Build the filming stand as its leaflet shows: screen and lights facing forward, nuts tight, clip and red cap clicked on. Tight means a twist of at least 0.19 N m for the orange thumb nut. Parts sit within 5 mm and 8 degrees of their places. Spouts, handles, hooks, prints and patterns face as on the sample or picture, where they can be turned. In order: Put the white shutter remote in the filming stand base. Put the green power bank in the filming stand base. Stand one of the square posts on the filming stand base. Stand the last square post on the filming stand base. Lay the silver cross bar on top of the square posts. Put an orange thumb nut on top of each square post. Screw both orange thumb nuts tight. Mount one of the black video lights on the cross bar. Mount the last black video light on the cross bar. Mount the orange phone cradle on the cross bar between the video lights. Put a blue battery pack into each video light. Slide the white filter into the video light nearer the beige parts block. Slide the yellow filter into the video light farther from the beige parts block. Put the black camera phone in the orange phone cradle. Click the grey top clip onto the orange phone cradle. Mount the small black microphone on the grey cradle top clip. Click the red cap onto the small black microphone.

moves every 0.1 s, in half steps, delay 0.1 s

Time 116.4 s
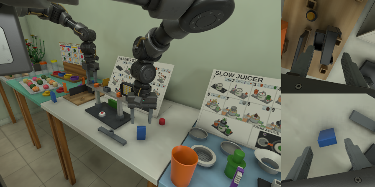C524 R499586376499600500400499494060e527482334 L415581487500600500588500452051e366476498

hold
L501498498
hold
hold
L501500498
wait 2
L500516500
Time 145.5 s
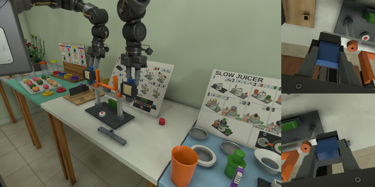C524 R489554403497600497576500435037e511449358 L428553455478594474576500435037e391459489

L500500500500500500500
hold
R500488500 L500490500
R500468500 L498468499
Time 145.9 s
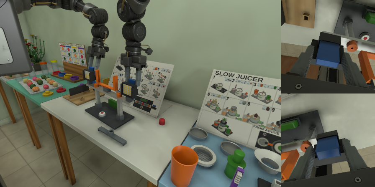C524 R488554403497600497576500435052e511449358 L428553455478594475576500435052e391459490

R503446495500508500500 L499446506
R508430484500522500500e500448469 L499432520
R519436469499542497503 L493446546503490499500
R528454456499562497500 L485480580509470500500
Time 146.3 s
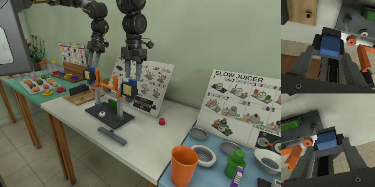C524 R489545402497600497572500431052e511443354 L428544456478594475576500435052e388453489

R534478448499576497506 L477518602514450503514
R534492448499582497500 L477544607517436502500
R533500451499582497500 L482558596518428500529e447536523
R530504452499584497500 L492562585516422499500
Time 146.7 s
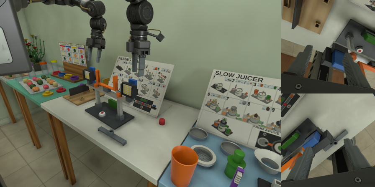C524 R495538392498600498534499406058e516439343 L425544473485596477591505459064e378454493

R531508451499584497500e524510451 L504562578514420498509
R529514450501582498500e522512451 L516564572512420497500
R531520451501582498503e522516451 L528566570511420496500
R532524453501582498500 L541566567507420495500
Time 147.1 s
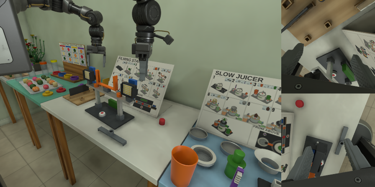C524 R501540383499600499478499402058e521441333 L425557489497598481599505512088e371462496

R531530455501576498500 L554566567505420494500
R527540458501568498500 L566566566503424495500
R521544466500550500500 L569564558501434494500
R512540479500528500500 L563560549501448494500
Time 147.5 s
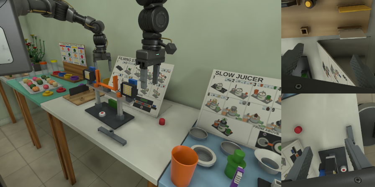C524 R507545374500600500433500426061e525447323 L434570502509599486579502561088e375474497

R506528492500512500500 L550552534500466496500
R499514497 L532542520
L516528508
hold
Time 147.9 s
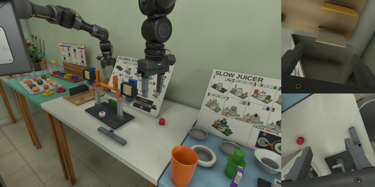C524 R508552372500600500424500436061e527452321 L444580510514598488561501579088e384483494

hold
hold
hold
L500514500499500497500
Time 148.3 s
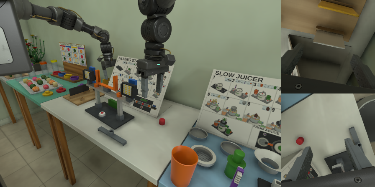C524 R508551372500600500424500435061e527452321 L444582510515598488561500579088e385485493

L497528501
L497536501
L499534502
L500530500
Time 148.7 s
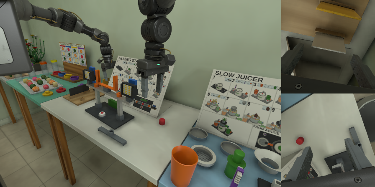C524 R508551372500600500424500435061e527452321 L444586510516598488561500579088e385488493

L498526499
R500500500
L500506500
hold
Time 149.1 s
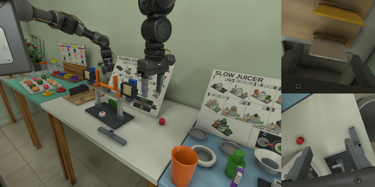C524 R508551372500600500424500435061e527452321 L444591510516598488561500579088e386491492

L500500500500498500476
hold
hold
hold
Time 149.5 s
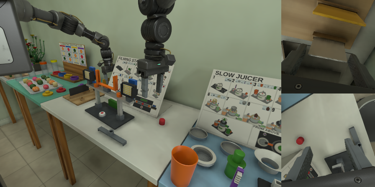C524 R508551372500600500424500435061e527452322 L444591510516598488561500579071e386491492

hold
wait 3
L500480500
L501460498
L499438497e480454513
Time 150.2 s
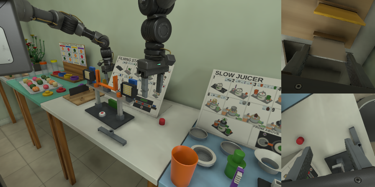C524 R508551372500600500424500435061e527452322 L444589511516598488561500579066e386491492

L493426492e472444515
L478412476500502500500e452436521
L467402459500506500500e436432522
L455402442498522499500
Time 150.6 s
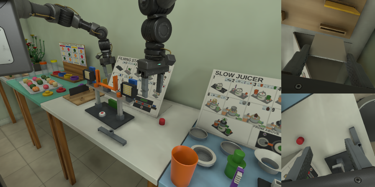C524 R508551372500600500424500435061e527452321 L442574508516598488561500579066e380481495

L449406431498542499500
L448410424498562499500
L450412420497574501500
L455418420497580501500
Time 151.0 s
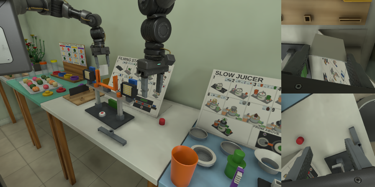C524 R508551372500600500424500435061e527452322 L432556495513598484582499558066e367468498

L459424420497582501500
L465428421497584501500e501438489
L469428418497586501500e515428483
L476430413496584503500e529420476
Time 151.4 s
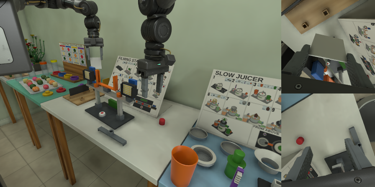C524 R508551372500600500424500435061e527452322 L425541480503598479600499508066e364458497

L482432404496584503500e537426474
L490442397496578503500
L495456391496572503500
L502486401496556503500
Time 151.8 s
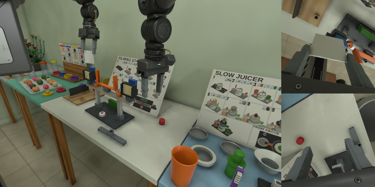C524 R508551372500600500424500435061e527452322 L422529461490598480590500456066e370444492

L504514419496540503500
L502532450497522501500
L502534477
L499524493
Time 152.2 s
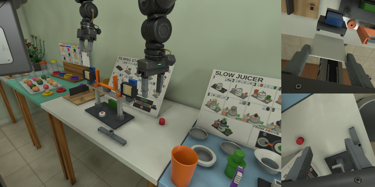C524 R508551372500600500424500435061e527452322 L422531448485597482577500436066e381442489

hold
hold
hold
hold
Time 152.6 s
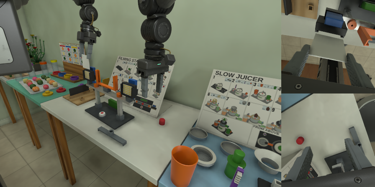C524 R508551372500600500424500435061e527452322 L422534447485597482577500436066e382444489

L502506501
L502512501
L502516501
L500516500502500501500
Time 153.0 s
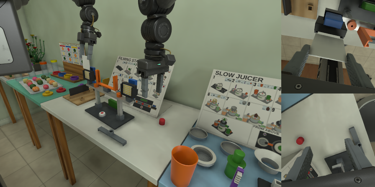C524 R508551372500600500424500435061e527452322 L422535447485597481577500436066e382445489

L500518500
L498520499
L498528499e508514502
L498536499e510518503
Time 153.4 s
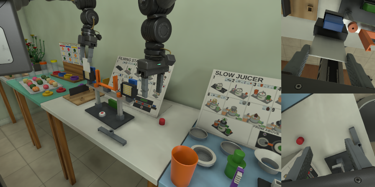C524 R508551372500600500424500435061e527452322 L422539447484597482577501436066e384448490

L499540497
L499542497
L498538499
L498532499
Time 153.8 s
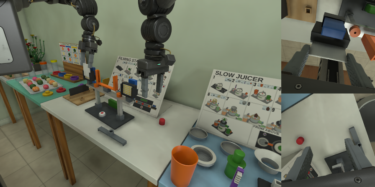C524 R508551372500600500424500435061e527452322 L422547447484597482577501436066e386452490

L500518500
hold
hold
hold
L500502500500500500515
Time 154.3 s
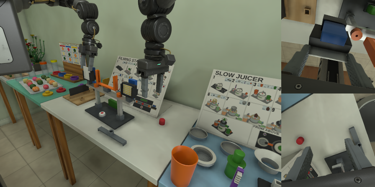C524 R508551372500600500424500435061e527452322 L422550447484597482577501436066e387455491

hold
hold
hold
L500496500
L500478500
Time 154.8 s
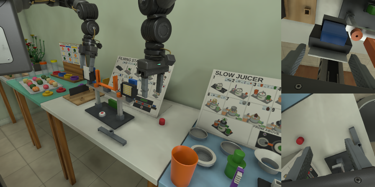C524 R508551372500600500424500435061e527452322 L422550447484597482577501436081e387455491

L500458504500498500500
L503454526504484500500
L504464551510466503497
L507486572514446503500
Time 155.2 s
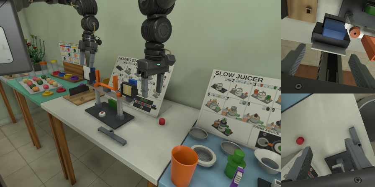C524 R508551372500600500424500435061e527452322 L422544449485597483579501438081e384451490

L508508580519432503500e474500507
L510522576519426503500e478508509
L510524570520424501500
L509524563518424500500
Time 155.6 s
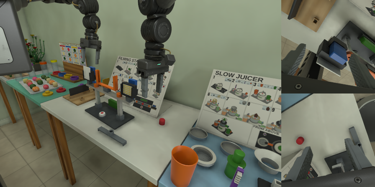C524 R508551372500600500424500435061e527452322 L424544463489599488597507476081e379451492

L507524559518422500467
L506524556517422497500
L506526556516422494469
L507526555514422494500e482520509
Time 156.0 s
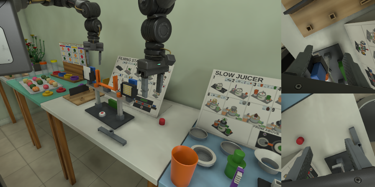C524 R508551372500600500424500435061e527452321 L425549475494600495596507528049e376455494

L505526554512420493490e486516506
L507524550512422490500
L507524550512422490500
L507526550510422489500
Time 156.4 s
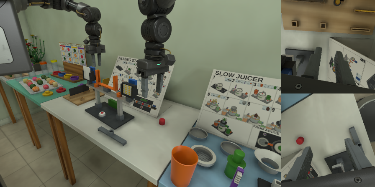C524 R508551372500600500424500435061e527452322 L427554485500600502569499573025e373459496

L506528552509422487500
L507528550507422486500
L506528552506422483500
L508530553504422482500e487528505
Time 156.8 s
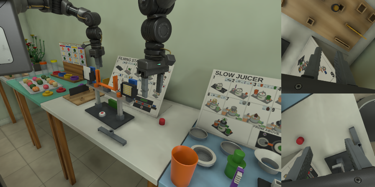C524 R508551372500600500424500435061e527452322 L428559495505599509522490597025e370465497

L508532553504424482500e489526504
L507534555503424481500
L506536556503424479500
L507542559502426477500
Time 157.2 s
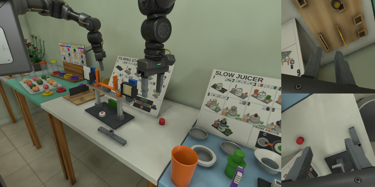C524 R508551372500600500424500435061e527452321 L430565505510598516470488595025e368471498

L507546559502430479500
L506550556501440480500
L507552550500452482500
L504546533501472489500e504530497
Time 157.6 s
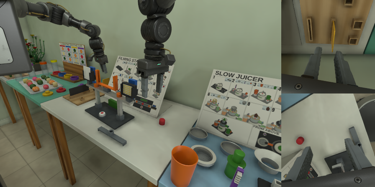C524 R508551372500600500424500435061e527452321 L431574517515596522429495570025e366479498

L502536519e508518497
L502518505
L500508500
hold
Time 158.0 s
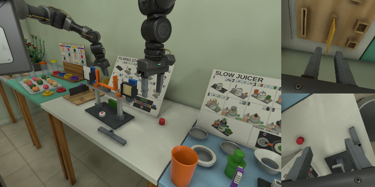C524 R508551372500600500424500435061e527452322 L431581522516596525421498561025e367484498

hold
L498514499499500497500
L497526501497500496500
L496536500
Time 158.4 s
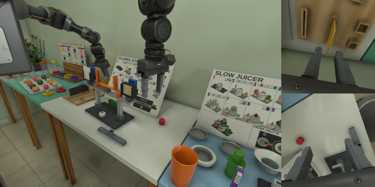C524 R508551372500600500424500435061e527452322 L431583521517595524421499561025e367485498

L500534500
L499532497
L500522500
L500512500
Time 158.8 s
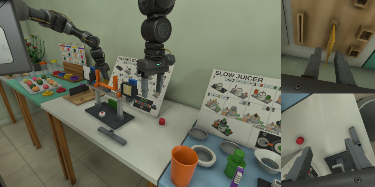C524 R508551372500600500424500435061e527452322 L431589521518596523421500561025e367489497

hold
L500500500
L498500499500500500475
hold
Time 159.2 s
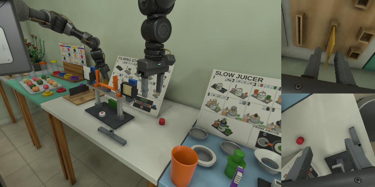C524 R508551372500600500424500435061e527452322 L431590521518596524421500561025e368490497

L500500500
hold
hold
hold
L500480500
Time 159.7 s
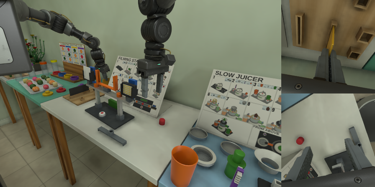C524 R508551372500600500424500435061e527452322 L431590521518596523421500561002e368490497

L501458498
L498436495e483460507
L499428484500502500500e483452507
L498418459500510500500e474450507
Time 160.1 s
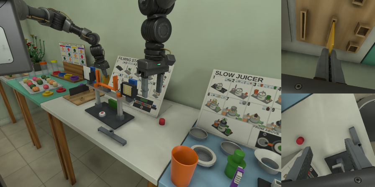C524 R508551372500600500424500435061e527452322 L431582521518595524421500561002e366486498

L500414431500518500500e472450507
L506416410500526500500e479452506
L513422397498532499500e495452502
L521430392497538501500
